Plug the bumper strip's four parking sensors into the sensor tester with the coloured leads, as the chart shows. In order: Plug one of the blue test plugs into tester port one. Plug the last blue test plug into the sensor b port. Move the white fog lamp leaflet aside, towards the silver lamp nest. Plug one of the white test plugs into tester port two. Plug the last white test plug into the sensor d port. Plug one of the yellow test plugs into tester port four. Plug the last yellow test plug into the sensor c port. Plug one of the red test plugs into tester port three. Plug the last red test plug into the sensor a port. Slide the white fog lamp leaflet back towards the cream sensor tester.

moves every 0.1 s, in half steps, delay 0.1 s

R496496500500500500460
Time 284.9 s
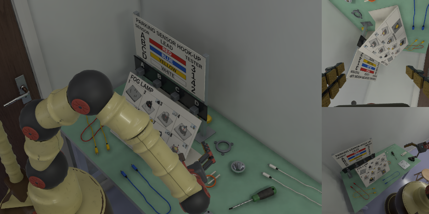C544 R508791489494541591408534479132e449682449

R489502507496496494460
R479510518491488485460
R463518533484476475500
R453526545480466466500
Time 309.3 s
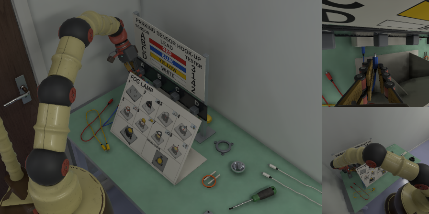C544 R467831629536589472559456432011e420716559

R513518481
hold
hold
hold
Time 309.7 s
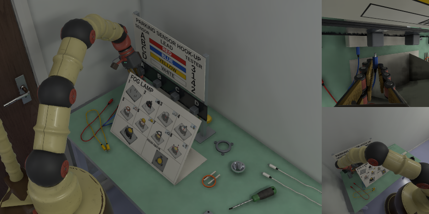C544 R469835626536589473559456432011e422716558

hold
hold
R500494494
R500494494
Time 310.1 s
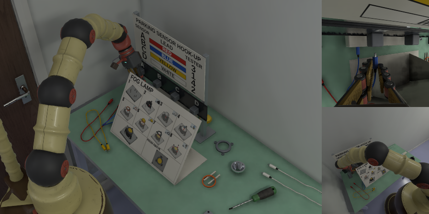C544 R470835625536589473559456432011e422716558

hold
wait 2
R500496500
R504494502
R506492504
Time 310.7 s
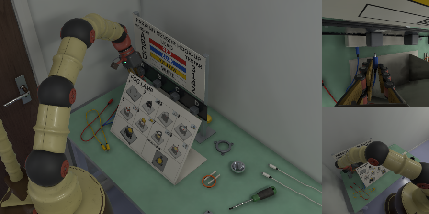C544 R470834625536589473559456432011e422716558

R508492507
R508494507
R508496505
R508496503
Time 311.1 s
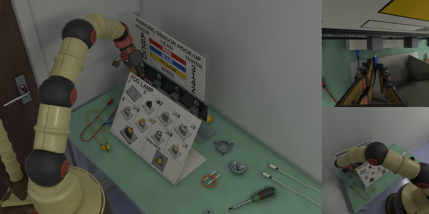C544 R471834627536589473559456432011e423717559

R508496503
R508496505
R510494505
R510494507
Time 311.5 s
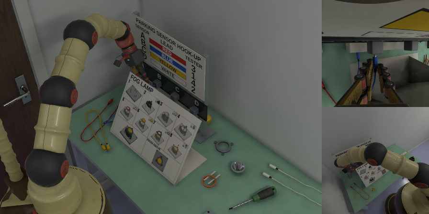C544 R473834628536589472559456432011e424718559

R511494509
R513494511502498498500
R513494511
R511494509
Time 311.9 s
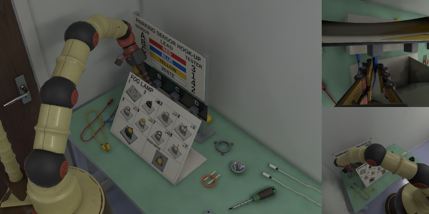C544 R474834629535589472559455432011e425720560

R513492511
R515492513
R519492515
R500496498502498498500
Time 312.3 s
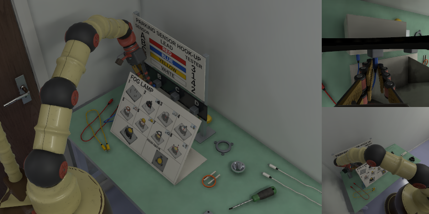C544 R474834629535589471559455433011e425722561

hold
hold
hold
hold
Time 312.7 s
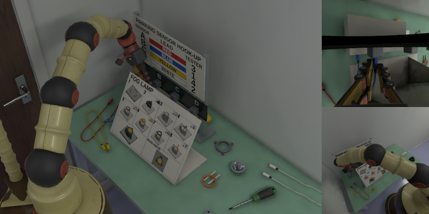C544 R474834629535589471559455433011e425721561

hold
R500494498504498498500
R498494496
hold
hold
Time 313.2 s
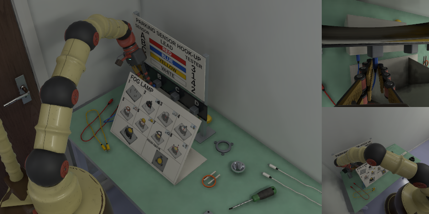C544 R474834629536589473559456433011e425719560

R498494498500500498529
hold
R498494498502500500500
hold
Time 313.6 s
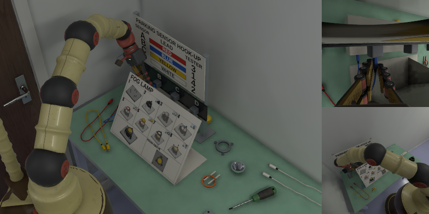C544 R474834629536589472559455433011e424719560

hold
R498496496
hold
hold
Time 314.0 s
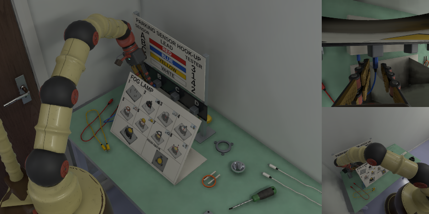C544 R474834629536589473559456432035e424719560

hold
hold
R494484498
R482466501
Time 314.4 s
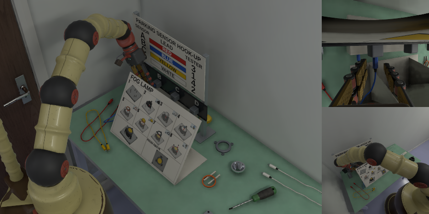C544 R474833629536589473559456432041e424719560

R469438508500502502500
R463412513
R471392514
R483382507
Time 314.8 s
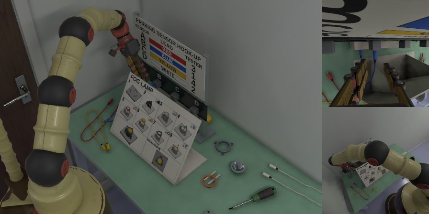C544 R467820632535590473559456432041e421714558

R501382490498490506500
R514392469493476517500
R526412452488462525500
R532436442488454531500
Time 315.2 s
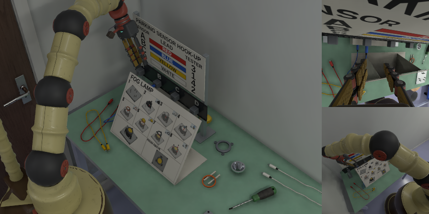C544 R469795628530592474573461444041e421700548

R533460438489450533500
R533470440492450531500
R533476438494448532500
R533480438496448532500
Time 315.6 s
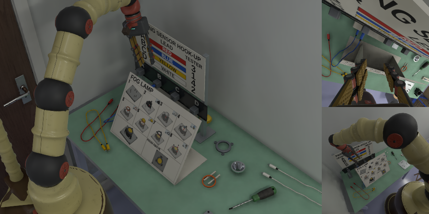C544 R475789617518596477593476474041e425693539

R533484438498448530500
R531488438500448530500
R531492440500446528500
R533496440502446528500
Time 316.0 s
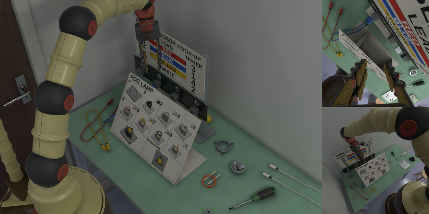C544 R481787604505598481599498512041e431687529

R533504440504446528500
R533510440506448529500
R528526442506452531500
R524544450504456530500
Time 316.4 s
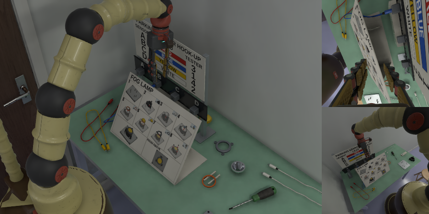C544 R489790591489598484583518553041e439685522

R517554463500468524500
R509550481497484516500
R501532492495494508500
R498512494
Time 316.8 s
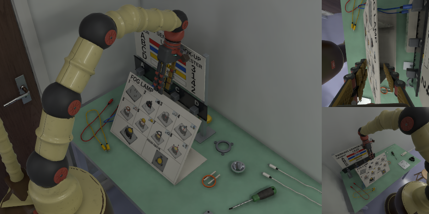C544 R491800587478596481571529564041e446691525

hold
hold
hold
hold
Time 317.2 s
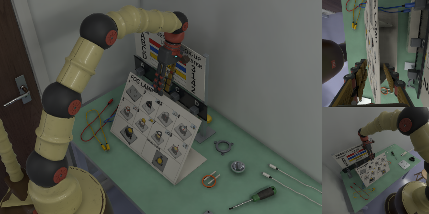C544 R491800586478596480571529564041e446691525

hold
R500500500
hold
hold
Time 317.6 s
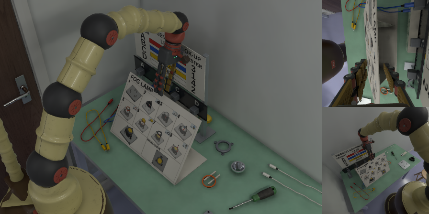C544 R491801587478596480571529564041e446691525

hold
R496510494
R495524490
R493532487
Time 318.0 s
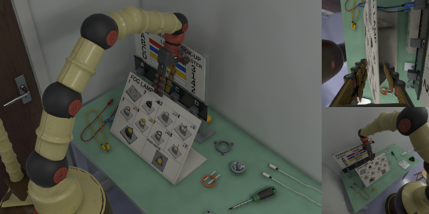C544 R491803586478596480571529564041e446692525

R493532487
R493534487
R491534487
R491530489
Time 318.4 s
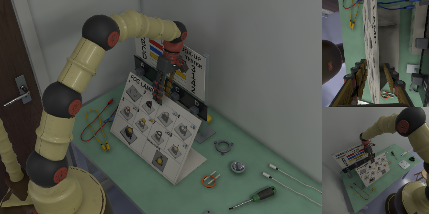C544 R489812584478596480571530564041e447694526

R493522491
R496510494
hold
hold
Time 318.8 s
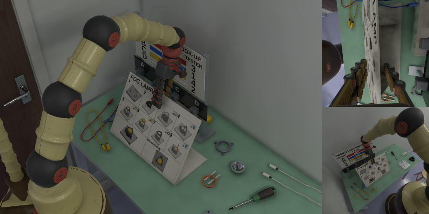C544 R489815583478596480571529564041e447694527

hold
hold
hold
R498496496
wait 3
R500496498500500500460
hold
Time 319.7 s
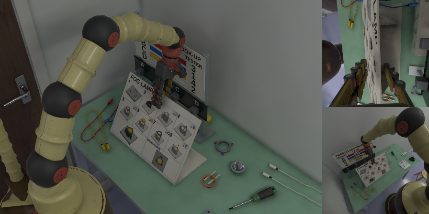C544 R488815583478596480571529564041e447694527

hold
hold
hold
hold
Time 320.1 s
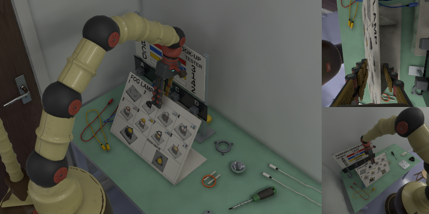C544 R488815583478596480571529564033e447694527

hold
hold
hold
hold
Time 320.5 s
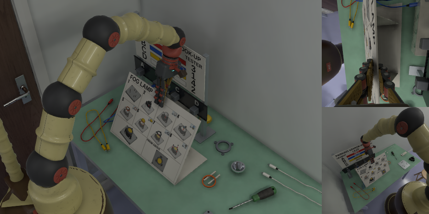C544 R488815583478595480571530564011e447694527

hold
hold
hold
hold
